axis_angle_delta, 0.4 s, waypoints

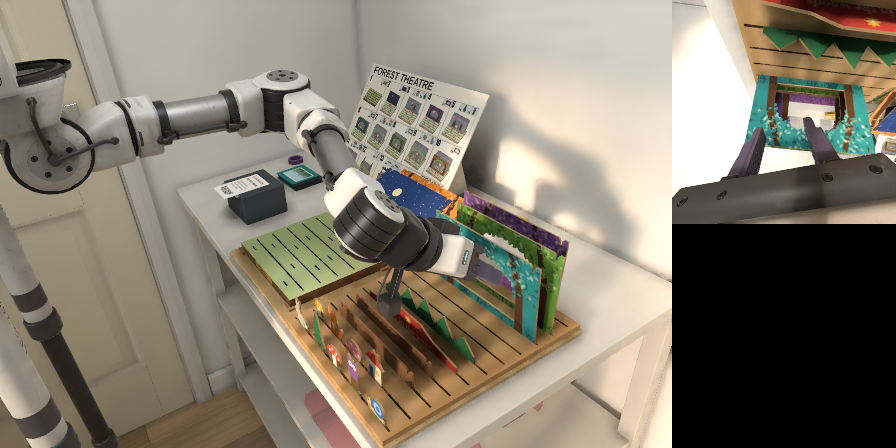R 709 -351 147, 76 -1 -65, -21 94 -26, 50. Base. Camera 275 -786 591, 39 77 -50, 86 -50 -9

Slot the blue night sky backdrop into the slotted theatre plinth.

position: -1.9 5.8 5.6; rotation: -0.76 -0.01 0.65 25.6; gripper: 2.0
base: 0.0 0.0 0.0
